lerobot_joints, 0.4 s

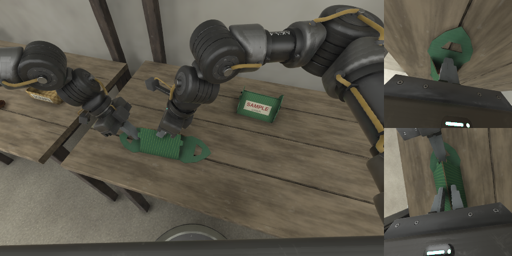R joints 95 8 -88 115 -66 -9 -60, 430 80 78, 11 47 -88, 97 -24 0, 16. L joints 96 46 -104 116 -54 16 60, 450 172 27, -11 -49 -86, 97 -23 0, 0. Torso joints 606. Base. Head -1 53. Camera 124 -2 494, 60 -1 -80, -2 -100 0
{"right_j1.pos": 95.1, "right_j2.pos": 7.8, "right_j3.pos": -88.0, "right_j4.pos": 114.5, "right_j5.pos": -65.6, "right_j6.pos": -8.7, "right_j7.pos": -60.1, "right_grip.pos": 14, "left_j1.pos": 96.5, "left_j2.pos": 45.8, "left_j3.pos": -103.7, "left_j4.pos": 116.3, "left_j5.pos": -53.8, "left_j6.pos": 15.9, "left_j7.pos": 60.4, "left_grip.pos": 0, "t1.pos": 606.4, "forward.pos": 0.0, "left.pos": 0.0, "turn_left.pos": 0.0, "pan.pos": -1.3, "tilt.pos": 53.0}

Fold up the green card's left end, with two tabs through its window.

{"right_j1.pos": 94.7, "right_j2.pos": 7.7, "right_j3.pos": -88.3, "right_j4.pos": 114.2, "right_j5.pos": -65.5, "right_j6.pos": -9.0, "right_j7.pos": -60.4, "right_grip.pos": 13, "left_j1.pos": 105.0, "left_j2.pos": 41.7, "left_j3.pos": -108.8, "left_j4.pos": 116.5, "left_j5.pos": -66.2, "left_j6.pos": 12.1, "left_j7.pos": 61.9, "left_grip.pos": 0, "t1.pos": 607.9, "forward.pos": 0.1, "left.pos": 0.0, "turn_left.pos": 0.0, "pan.pos": -1.2, "tilt.pos": 53.0}
